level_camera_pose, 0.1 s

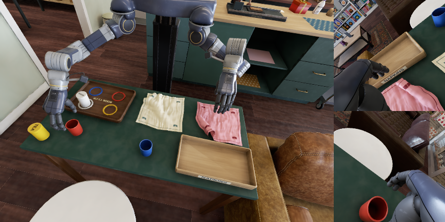R -384 564 400, 0 100 0, -16 0 -99, 81, tips 15 -2 124, 24 94 125, 6 94 125, -10 41 66, -22 39 60. L 267 499 492, 0 100 0, 18 0 98, 96, tips 15 12 123, 21 -106 124, 4 -106 125, -13 -107 122, -28 -104 102. Base. Camera 670, 6 77 64, 100 -8 0
R404641350500600500484500401081t500500500i500500500m500500500r500500500l500500500 L567625373500600500518500598096t500500500i500500500m500500500r500500500l500500500 B500500500

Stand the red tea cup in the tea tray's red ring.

R404642350500600500484500401079t500503500i500497500m500498500r500500499
